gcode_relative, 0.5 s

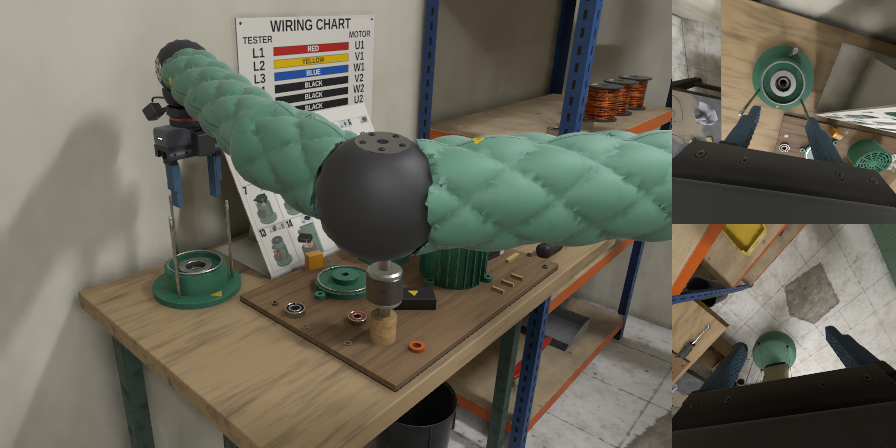R 686 -277 1133, 0 0 -100, 0 -100 0, 110. L 617 931 986, 1 0 -100, 49 -87 0, 64. Base. Camera -301 958 1296, 89 -27 -38, -29 -96 0

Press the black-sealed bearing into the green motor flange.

T1 G91 G1 X-0.7 Y0.0 Z0.4
T2 G91 G1 X-66.7 Y-60.4 Z-35.0 A-0.1 B0.0 C0.8 S52.6
